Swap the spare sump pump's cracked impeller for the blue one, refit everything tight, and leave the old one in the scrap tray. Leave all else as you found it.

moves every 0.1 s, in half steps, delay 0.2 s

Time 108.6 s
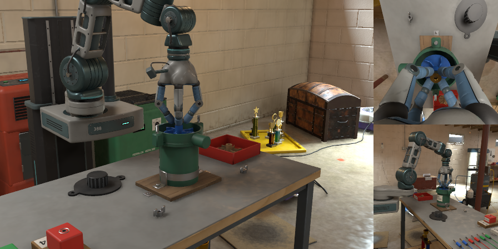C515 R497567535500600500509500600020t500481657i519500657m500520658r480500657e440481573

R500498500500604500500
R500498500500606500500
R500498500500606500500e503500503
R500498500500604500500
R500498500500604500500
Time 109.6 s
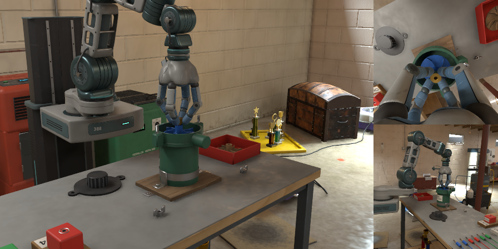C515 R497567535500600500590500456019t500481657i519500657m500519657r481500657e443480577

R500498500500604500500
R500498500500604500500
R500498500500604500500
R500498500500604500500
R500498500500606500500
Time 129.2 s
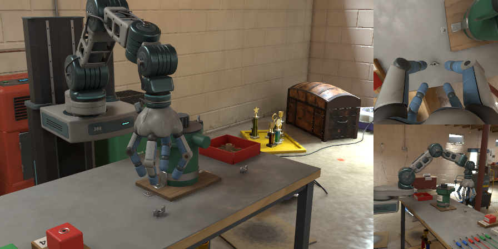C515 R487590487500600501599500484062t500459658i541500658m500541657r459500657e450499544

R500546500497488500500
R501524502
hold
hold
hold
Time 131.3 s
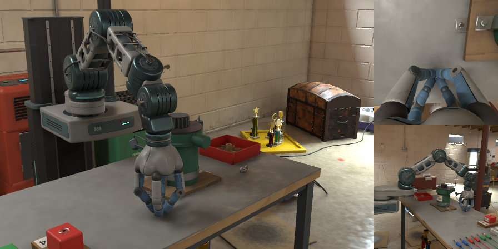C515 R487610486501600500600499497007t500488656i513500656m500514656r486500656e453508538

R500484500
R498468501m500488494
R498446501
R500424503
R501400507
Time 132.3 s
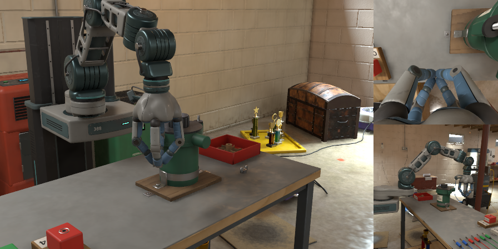C515 R487576490501600500600499497007t500488656i513500656m500513656r486500656e448495547

R489428594501496502500
R489454607
R491484600e458470565
R493508580
R494524545
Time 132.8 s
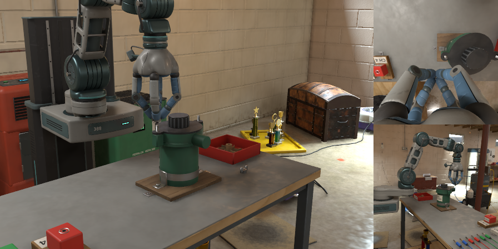C515 R485557513501600499600499500007t500488656i513500656m500513656r486500656e439482566

R499526517
R500518503
hold
Ri489500495
hold
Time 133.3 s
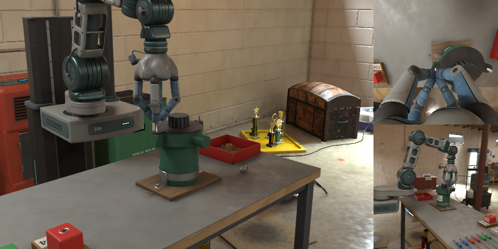C515 R484562521500600500600500500007t500488656i513500656m500513656r486500656e435480572

R500502500
R500504500
R501508502
R501510502
R500510500
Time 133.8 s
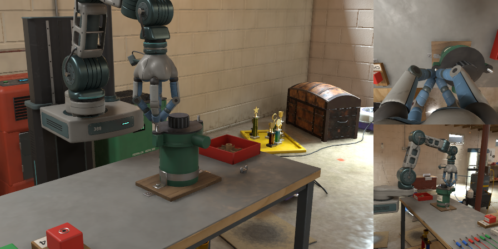C515 R483562521500600500600500500007t500488656i513500657m500513656r486500656e435480572

R500510500
R500510500
R500510500
R500510500
R500510500
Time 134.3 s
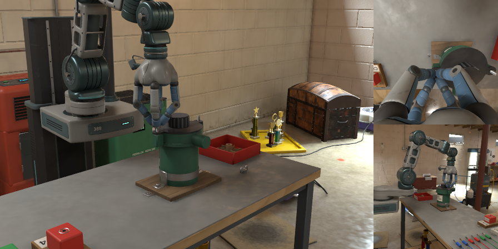C515 R484565521500600500600500500007t500488656i513500657m500513656r486500656e436480571

R500510500
R500500500
hold
hold
hold
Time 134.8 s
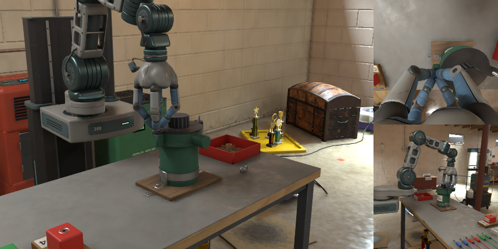C515 R484567521500600500600500500007t500488656i512500656m500513656r486500656e436480571

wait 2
Ri490500494m499489494r511500494
Rt500504498i495500497m500495497r505500497
Rt500499500i501500500m500501500r499500500
Rt500497500i502500500m500502500r498500500
Rt500496500i504500500m500504500r496500500
Rt500487500i513500500m500512500r488500500
Rt500477500i525500500m500525500r476500500
Rt500482501i520500501m500518501r482500501
Ri512500501r490500501
Ri503500501m500502501
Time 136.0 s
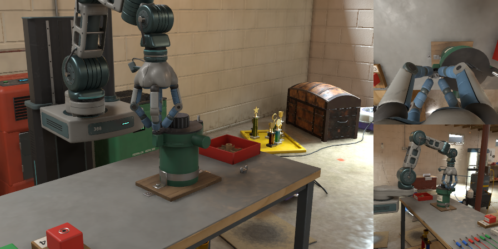C515 R484567521500600500600500500033t500474657i525500657m500525657r474500657e436480571

hold
R503498492
R506498479
R515500471
R529500470
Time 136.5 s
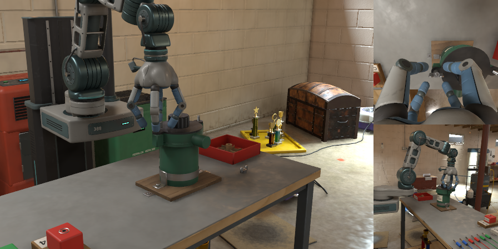C515 R484566520500600500600500500053t500464657i536500658m500536658r464500658e436480571

R527500467
R514500459i498500499
R492500457
R473502463
R460502481i495500499
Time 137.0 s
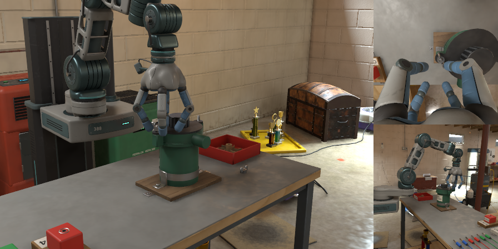C515 R489566511500600501600500500053t500464657i539500658m500536658r464500658e442484564

R453500501i494500499
R459500522i496500499
R473500539
R497500545
R517502544i504500501
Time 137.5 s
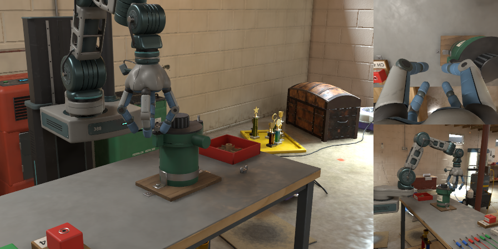C515 R479566510501600500600499499053t500464657i531500656m500536658r464500658e437482564

R533502529i505500501
R544500512i507500502
R543500489i507500502
R536500472
R517500459
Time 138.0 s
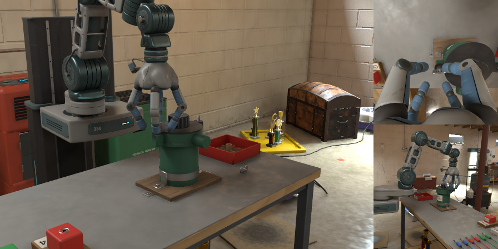C515 R485566517500600500600500500053t500464657i536500657m500536658r464500658e438481568

R496502456
R476502463i497500499
R461500476i495500499
R455500497i493500499
R455500518
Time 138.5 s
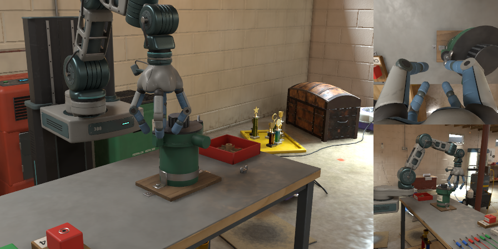C515 R487567508500600500600500500053t500464657i542500659m500536658r464500658e442484562

R469502535i498500500
R488502544
R512500542
R532500534i504500501
R543500516i505500501
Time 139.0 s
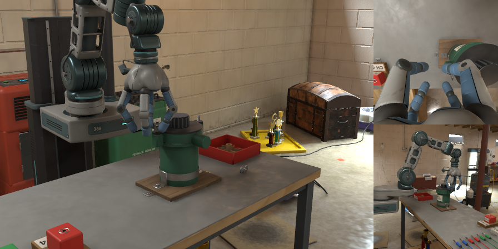C515 R479567514500600500600500499053t500464657i531500657m500536658r464500658e435481567

R544500496i506500501
R537500476i505500501
R521502460
R501502455
R480500459i497500499
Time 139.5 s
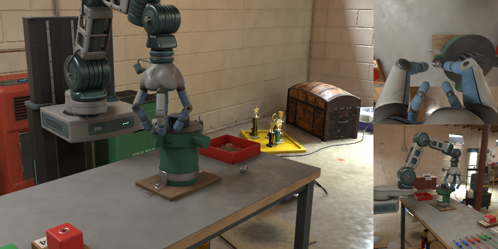C515 R488567514500600500600500500053t500464657i539500658m500536658r464500658e441482566

R464500473
R455500491i494500499
R455500512i494500499
R465502533
R485502544
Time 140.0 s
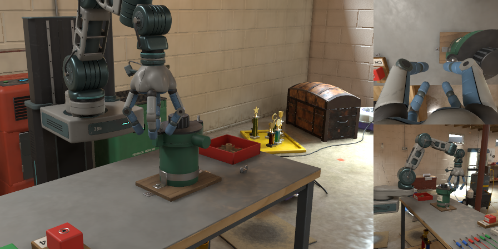C515 R482567507500600500600500499053t500464657i536500657m500536658r464500658e440484562

R507500544
R526500536i504500501
R540500521i505500502
R536500508i506500502
R520500501i506500501
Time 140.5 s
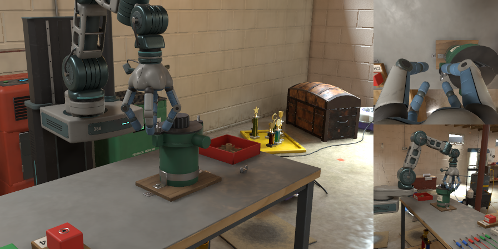C515 R482567517500600500600500500053t500464657i532500656m500536658r464500658e436481569

R501502507
R489502520i502500500
R488502523i499500500
Ri498500500
R498502501
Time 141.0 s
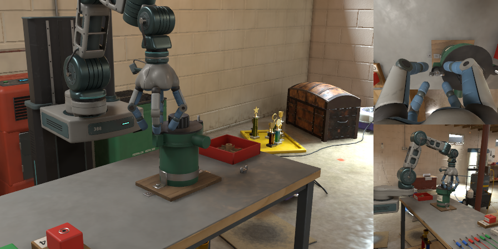C515 R484567520500600500600500500053t500464657i538500658m500536658r464500658e438481570

hold
Rt500501500i498500500m500498500r502500500
Rt500512500i487500500m500487500r512500500
Rr512500500
Rt500512500i487500500m500487500r513500500
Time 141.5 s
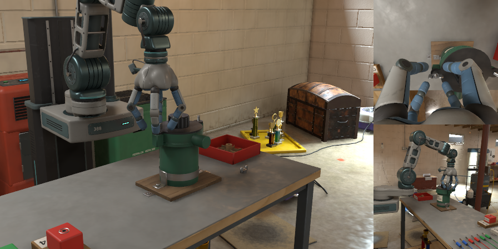C515 R484568521500600500600500500051t500465657i535500658m500535658r465500658e437480571

Rt500512500i487500500m500487500r513500500
Rt500502500i496500499m500496499r503500499
Rt500507497i489500495m500489495r511500495
Rt500502499i496500499m500496499r503500499
Rt500508497i489500496m500489496r511500496
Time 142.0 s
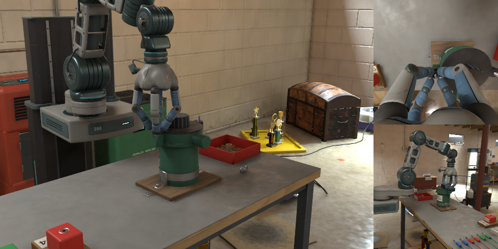C515 R484568521500600500600500500018t500481658i519500657m500518657r481500657e437480571

Rt500511495i483500492m500484492r516500492
Rt500513493i480500488m500480488r520500488
Rt500510495m500482489
Rr517500490
R500498500500528500500
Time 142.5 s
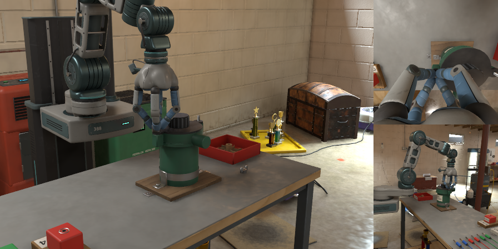C515 R484568521500600500600500500006t500487655i513500656m500512655r487500655e437480571

R500498500500572500500
R500500500500602500500
R500500500500612500500
R500500500500612500500
R500500500500612500500
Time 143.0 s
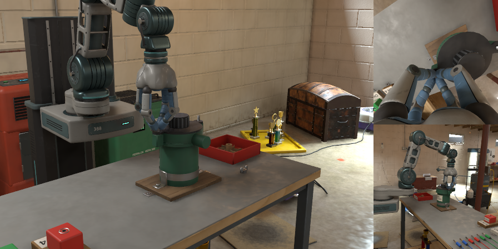C515 R484568521500600500585500448005t500488655i513500656m500512655r487500655e438480572

R500498500500604500500
R500498500500594500500e505500503
R500500500500588500500
R500500500502586499500
R500500500500586500500
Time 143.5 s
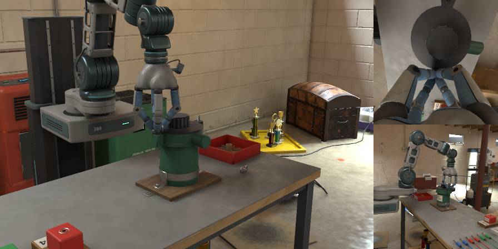C515 R484568521500600500508500400004t500488655i514500656m500511655r487500655e441480575

R500500500500586500500
R500500500500574500500t500505497r519501489
R500500500500480500500
hold
R500500500500480500500i480501488r520501488
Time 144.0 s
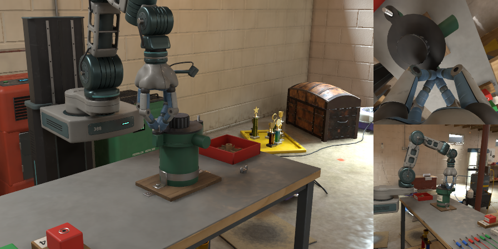C515 R484568521500600500447500415000t500490654i514500656m500509654r486500656e443479576

Ri481501489r518501489
hold
Rt500505498i488501493m500490494r512501493
Rt500501500i497500499m500497499r503500499
R501498502t500499500i501500500m500501500r498500500
Rt500496500i503500500m500503500r496500500
R500492500t500493500i507500499m500507500r493500500
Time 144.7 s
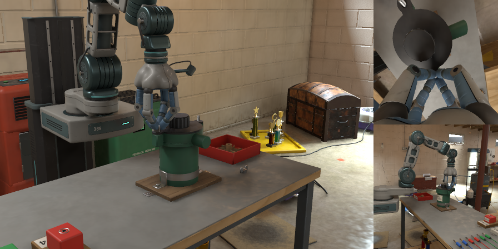C515 R484568521500600500463500407004t500488655i514500656m500511655r487500656e443480576

R500476500t500483501i516500500m500517501r484500501
R508462503500496500500t500485502m500520501r485500501
R530456516500484500500t500490502i510500501m500513502r490500501
R556458531500470500500i503500501m500505502
R583472547500454500500m500500501
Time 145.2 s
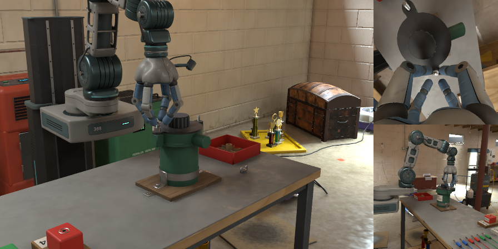C515 R484563521500600500465500406034t500473656i527500656m500526656r473500657e442479577

R598488556500442500500
R606500559500432500500
R606508559500426500500
R603520559500422500500
R602532557500418500500
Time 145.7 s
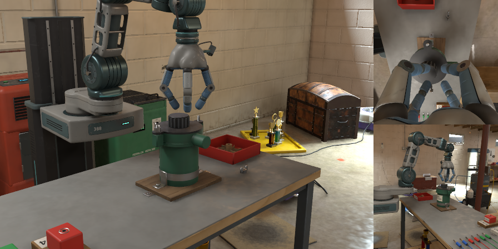C515 R506557534500600500509500400043t500469657i530500657m500531657r470500657e451480580

R598544556499416498500
R590558552500418497500
R578576544502420499500
R565592536500424500500
R552604527499430498500
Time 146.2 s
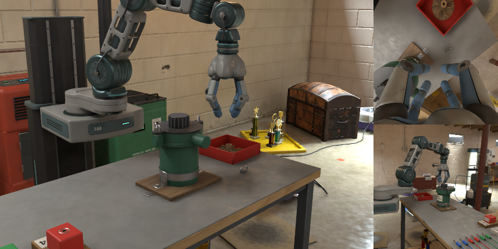C515 R533566549500600500575500434043t500469657i530500657m500531657r470500657e470486580

R535608520500438497500
R519602510500450497500
R510588502500464497500
R503564500499480498500
R499542498499490498500
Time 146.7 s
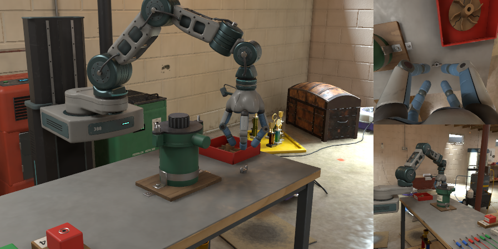C515 R545593556499600500599501490043t500469657i530500657m500531657r470500657e484497579

R499520498
hold
hold
R500516500500504500500t500501500i498500500m500498500r501500500
R500532500503506500500t500511500i488500500m500488500r511500500
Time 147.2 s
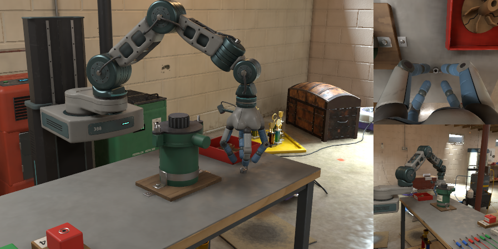C515 R546603556500600500600500501043t500469657i530500657m500531657r470500657e487501577

R502530499
R500520500t500511500i488500500m500488500r511500500
Rt500508500i495500500m500492500r508500500
Rt500503499i495500498m500495498r504500498
Rt500504500i495500500m500496500r503500500
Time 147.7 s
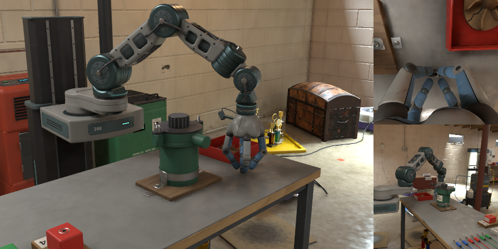C515 R546609556500600501600500498021t500480657i519500658m500520658r480500657e489504576

Rt500501500i499500500m500499500r501500500
Rt500503499i495500498m500494498r505500499
Rt500506497i490500494m500489494r511500495
Rt500508495i486500492m500486492r513500493
Ri488500493
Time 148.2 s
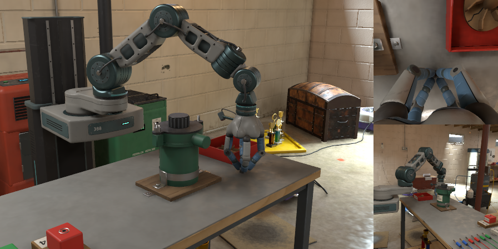C515 R546609556500600501600500498011t500485657i515500657m500515657r484500657e489504576

hold
Rt500506497m500489494
R500498500
R500486500
R500468500
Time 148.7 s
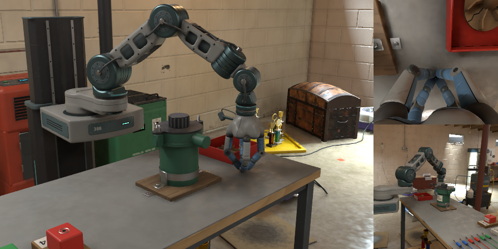C515 R546609556500600501600500498007t500487655i513500656m500513656r487500656e489504576

R499444498
R496424498
R492402497
R486386496
R475380495498498501500
